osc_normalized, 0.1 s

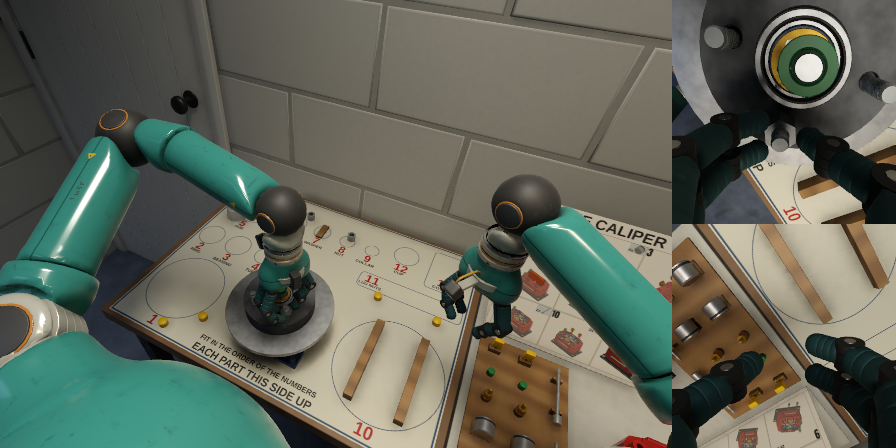R 423 -267 211, 0 0 -100, 55 84 0, 28, tips 0 -23 145, 12 22 146, -12 22 146. L 360 31 132, 0 1 -100, 86 -50 0, 18, tips 0 17 145, 12 -18 146, -12 -18 146. Base. Camera 24 -195 710, 68 28 -67, 42 -91 5

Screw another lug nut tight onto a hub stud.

[0.000, 0.000, 0.000, 0.000, 0.000, 0.000, 0.55, 0.000, 0.000, 0.000, 0.000, 0.000, 0.000, 0.000, 0.000, 0.000, 0.000, 0.000, -0.006, 0.000, -0.001, 0.066, 0.65, 0.000, 0.000, 0.000, 0.000, 0.000, 0.000, 0.000, 0.000, 0.000, 0.000, 0.000, 0.000]
